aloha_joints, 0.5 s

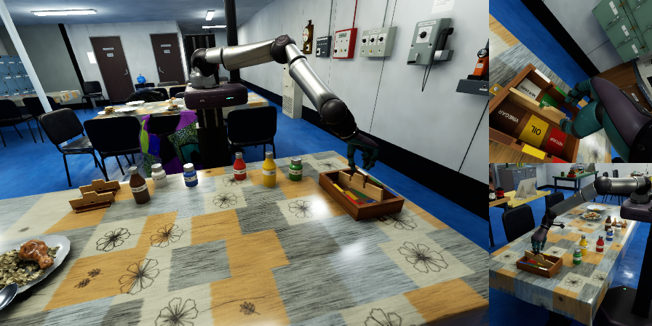R joints -61 85 -49 60 -71 -51 69, 542 484 875, 17 2 -99, 0 100 2, 33, tips 15 23 124, 24 70 125, 6 71 125, -10 40 66, -21 39 60. Torso joints 821. Base. Camera 1138 -37 1256, -88 16 -44, 20 98 -6
[-1.064, 1.488, -0.847, 1.042, -1.231, -0.899, 1.207, 0.35, 0.015, 0.023, 0.124, 0.024, 0.070, 0.125, 0.006, 0.071, 0.125, -0.010, 0.040, 0.066, -0.021, 0.039, 0.060, 0.821, 0.000, 0.000, 0.000]

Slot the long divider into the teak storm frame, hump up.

[-1.088, 1.483, -0.851, 1.070, -1.217, -0.868, 1.177, 0.34, 0.015, 0.023, 0.124, 0.024, 0.070, 0.125, 0.006, 0.071, 0.125, -0.010, 0.040, 0.066, -0.021, 0.039, 0.060, 0.821, 0.000, 0.000, 0.000]
